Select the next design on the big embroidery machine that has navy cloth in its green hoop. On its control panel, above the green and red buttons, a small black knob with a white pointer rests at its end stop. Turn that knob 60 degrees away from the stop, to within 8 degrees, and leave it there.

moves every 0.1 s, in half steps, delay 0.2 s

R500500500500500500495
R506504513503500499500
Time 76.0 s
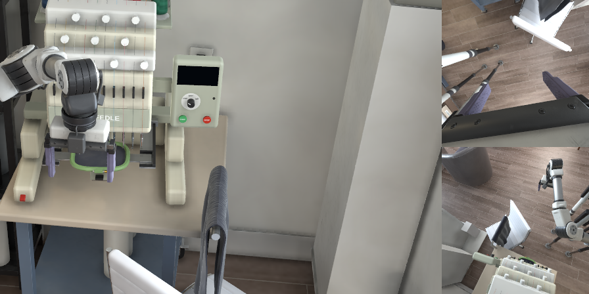C533 R446725559500600499600500496110e404702632

R515510534505498499487
R527518560511496497500
R538524582516494496492
R543528597521494496500
R548528604524492495491
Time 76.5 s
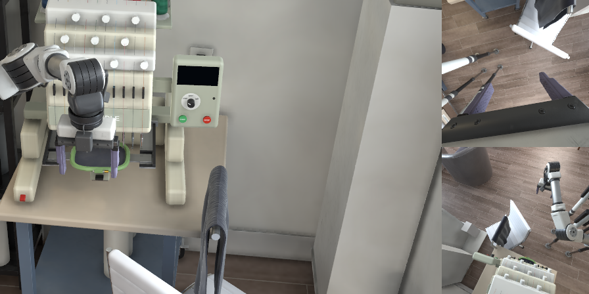C533 R451728570502600507600498498089e403702637

R549530607526492495500
R548528609527492493491
R548528609530490492500
R548528609531490490491
R549528607533490491500
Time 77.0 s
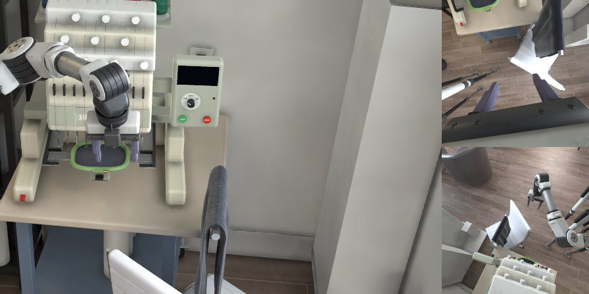C533 R463735598506595530600493505071e400703645

R549526610536490491491
R548524609536488491500
R547524606538488490497
R546524603538488490500
R544522600538488490500
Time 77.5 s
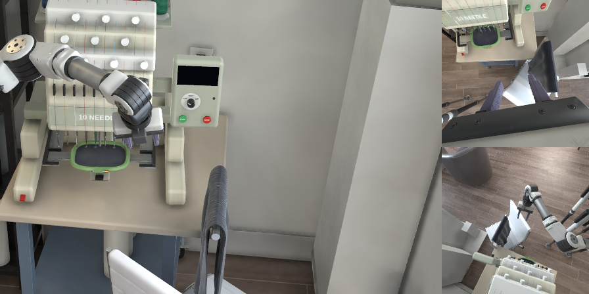C533 R475742626508581558598483511050e400704647

R541520596538488490500
R540520590538490490500
R539518588538490490500
R538516585537488489500
R538516582537488489500
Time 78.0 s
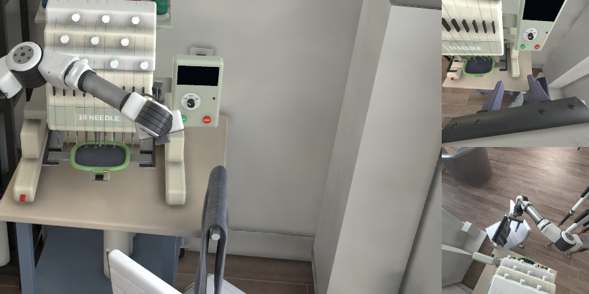C533 R486748651506556582595471513050e403709646

R537516579538490490500
R535516576538490490500
R534514573538488490500
R532512568536490491500
R528512558533492491500
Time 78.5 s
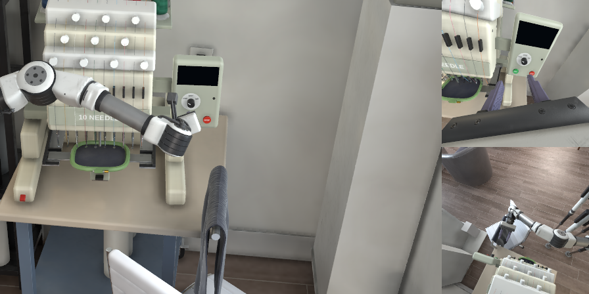C533 R495752672499526597590458512050e410720641

R523510548527492493500
R519508539523494493500
R516506528517496494500
R510504518511498497500
R506502510507498500500
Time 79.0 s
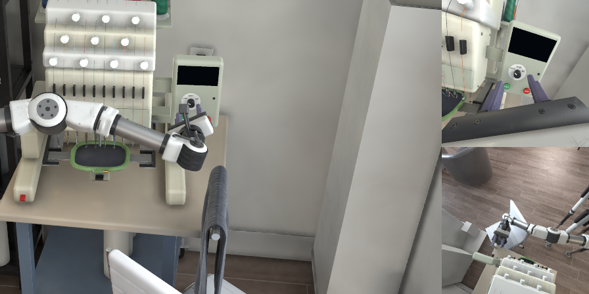C533 R500754684493505600587451508050e415734635

hold
hold
hold
R501500503501500498500
R500502512
R500506521
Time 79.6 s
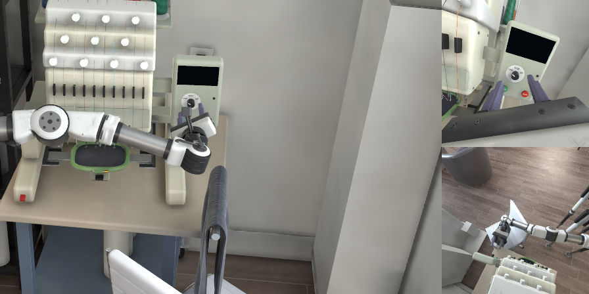C533 R501754686492500600587450507050e416740631

R499508534
R500510544
R500508548
R498508543
R499504534
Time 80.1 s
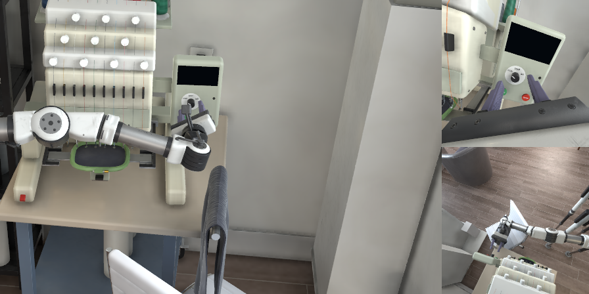C533 R501756694492500600586450507050e416743633

R499502525500500500460
R500500516502498501460
R499500509500500500460
R501500503500500500500
R499498502500500500465
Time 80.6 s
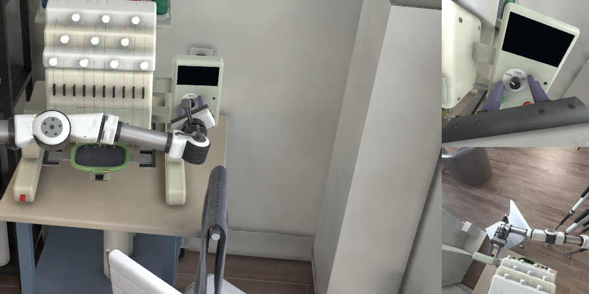C533 R500757701491499600586450508042e416747634

hold
hold
hold
hold
hold
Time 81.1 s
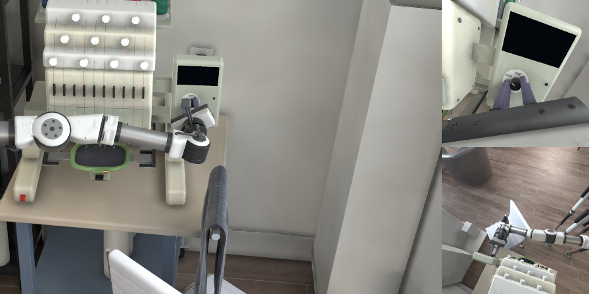C533 R500756702491499600586450508021e416746634

R501502498497500517500
R503502499496500535500
R503502499494500557500
R503502499494500573500
R503502499493498584500
R504502498492498586500
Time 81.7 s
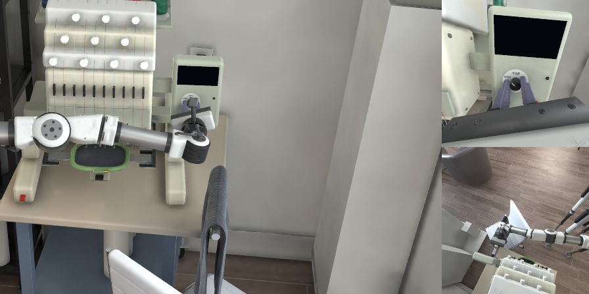C533 R500756702491499600597477508021e416747634

R504502498493500579500
R503502499493500568500
R501502498495500548500
R502502497498500531500
hold
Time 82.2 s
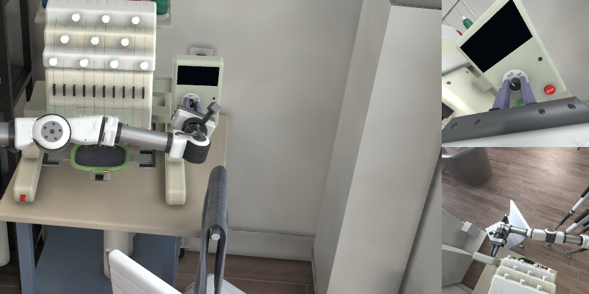C533 R500756702491500600589544508021e416747633

hold
R501502498499500502500
hold
hold
R501502498500500500514
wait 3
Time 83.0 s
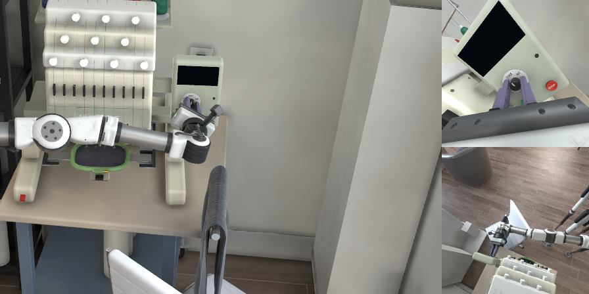C533 R500756702491499600586550508021e416747633

R501500498
hold
R499498497500500500515
R501500487
R503500467500500500531
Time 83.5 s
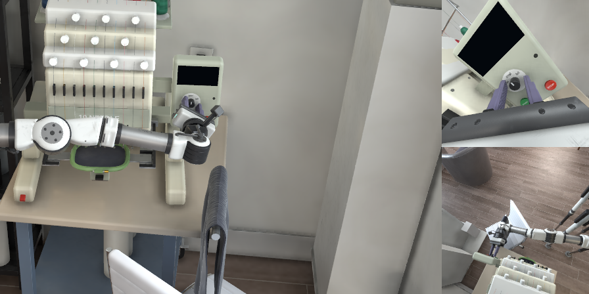C533 R501757701491500600586550508042e416747632

R505502440
R505500424
R506500418
R506500422
R506500439
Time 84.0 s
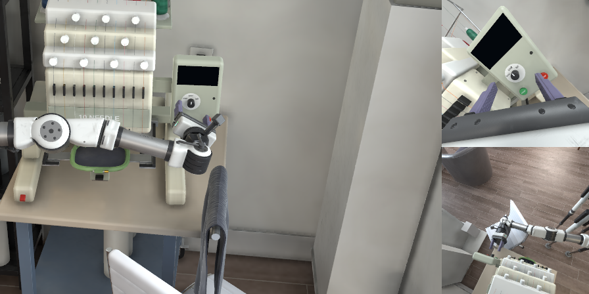C533 R502757689492500600586550507080e417744629

R504500458
R500500479
Re501512498
R500500500
hold
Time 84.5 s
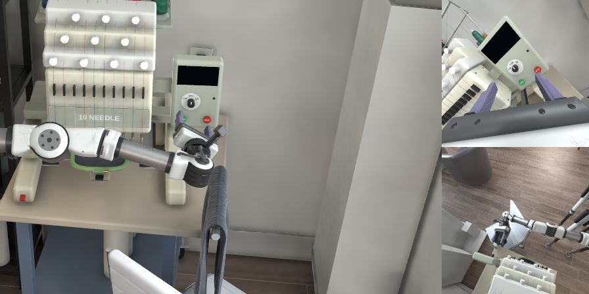C533 R503757677492500600586550508080e418745622

hold
hold
hold
hold
hold
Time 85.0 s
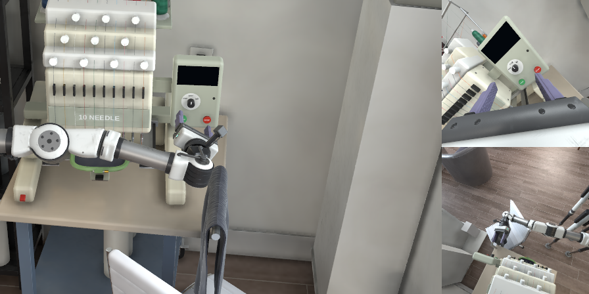C533 R503757677491500600586550508080e418746621

hold
hold
hold
hold
hold
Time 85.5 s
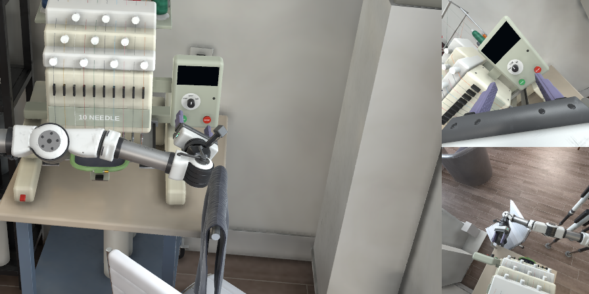C533 R503757677491500600586550508080e418746621

done
